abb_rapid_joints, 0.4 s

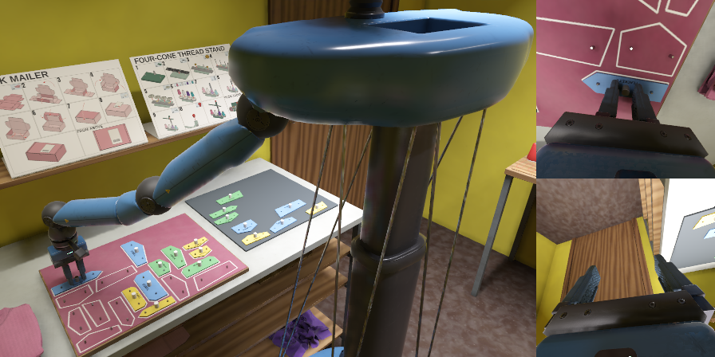R joints 64 -3 125 31 -103 -51, 341 -490 173, 57 0 -82, 0 100 0, 94. L joints 48 44 36 0 -80 -40, 475 650 37, 0 0 -100, -13 99 0, 26. Torso joints 719. Base. Camera -618 621 846, 76 -45 -46, -52 -86 -2
T_ROB_R: MoveAbsJ [63.9,-3.2,125.3,31.4,-103.1,-51.5], vmax, fine, tool0;
T_ROB_R: g_MoveTo 94.0;
T_ROB_L: MoveAbsJ [47.6,44.5,35.8,-0.3,-80.2,-39.9], vmax, fine, tool0;
T_ROB_L: g_MoveTo 25.7;
Set_torso [719.5];
Set_base [0.0,0.0,0.0];

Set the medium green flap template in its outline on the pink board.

T_ROB_R: MoveAbsJ [64.0,-3.1,125.1,31.5,-103.0,-51.5], vmax, fine, tool0;
T_ROB_L: MoveAbsJ [44.5,36.2,56.2,-0.3,-92.4,-36.8], vmax, fine, tool0;
